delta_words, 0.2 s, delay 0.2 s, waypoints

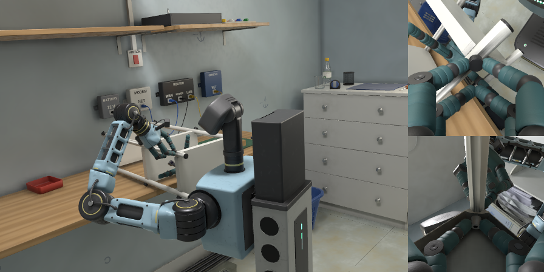R -127 389 1346, -20 -72 -67, -58 64 -51, 112, tips 18 -92 115, 19 92 115, -19 11 131, -19 -13 132. L -155 361 1312, 48 75 45, 4 50 -87, 12, tips 19 14 131, 19 -14 130, -19 -6 127, -19 5 127. Base. Camera 1346, -2 23 97, 100 8 0

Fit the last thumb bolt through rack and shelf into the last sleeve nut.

R right 0 tipaway 1t500500500i500500500m500489496r500511496 L up 2 away 4 tipaway 7 cw 9 tipleft 6 close 11t501488495i498518492m500509495r500491495 B500501500
